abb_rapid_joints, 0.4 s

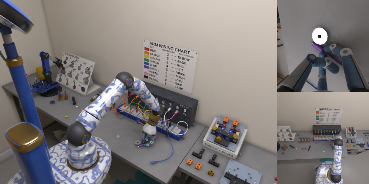R joints 2 56 -16 93 19 56 -6, 458 -84 815, -35 13 -93, 86 -35 -37, 20, tips 0 28 102, 12 4 145, -12 4 145. Torso joints 576. Base. Camera -372 -681 1841, 67 52 -53, 62 -79 1
MoveAbsJ [2.3,55.9,-15.8,92.9,18.8,56.2,-5.6], vmax, fine, tool0;
g_MoveTo 19.9;
Set_thumb [0.0,28.0,102.2];
Set_index [12.0,4.3,144.9];
Set_middle [-12.4,4.2,145.1];
Set_torso [575.8];
Set_base [0.0,0.0,0.0];

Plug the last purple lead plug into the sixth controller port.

MoveAbsJ [2.3,56.3,-15.6,93.2,18.9,55.7,-5.7], vmax, fine, tool0;
g_MoveTo 13.3;
Set_thumb [0.0,27.9,101.5];
Set_index [-8.0,-3.0,133.3];
Set_middle [7.7,-3.1,133.5];
